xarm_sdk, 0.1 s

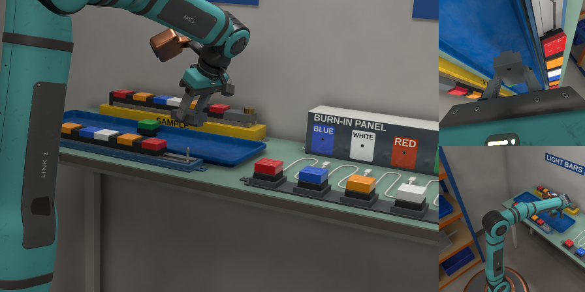R 716 6 103, 15 45 -88, -95 32 0, 45. Camera -712 -676 453, 89 37 -26, 40 -92 5
arm.set_servo_cartesian([715.6, 6.2, 103.3, -179.8, 28.1, -108.3])
arm.set_gripper_position(349)

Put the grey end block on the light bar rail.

arm.set_servo_cartesian([643.0, -10.5, 96.4, -180.3, 27.9, -98.5])
arm.set_gripper_position(273)
